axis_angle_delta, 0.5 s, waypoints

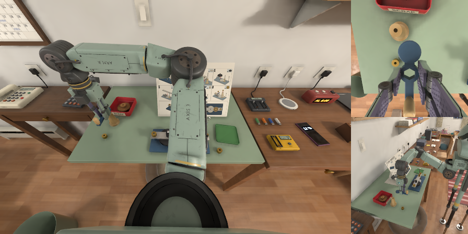R 584 334 157, 1 1 -100, 0 -100 -1, 27. Base. Head 1 49. Camera 234 1 542, 66 1 -75, 1 -100 0

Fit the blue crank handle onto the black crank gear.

position: -3.0 -19.8 0.6; rotation: -0.27 0.17 0.95 2.2; gripper: 1.9
base: 0.0 0.0 0.0
head: -0.1 0.0
